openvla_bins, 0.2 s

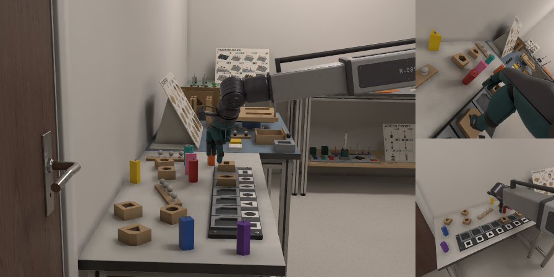R 22 49 1637, -1 98 22, -27 -21 94, 69, tips 15 5 123, 24 89 123, 6 89 123, -8 30 72, -18 31 64. Base. Camera 504, 2 -98 -22

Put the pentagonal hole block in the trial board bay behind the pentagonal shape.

103 124 143 129 70 115 191 128 128 128 128 128 128 128 128 128 128 129 130 128 129 129 128 128 128
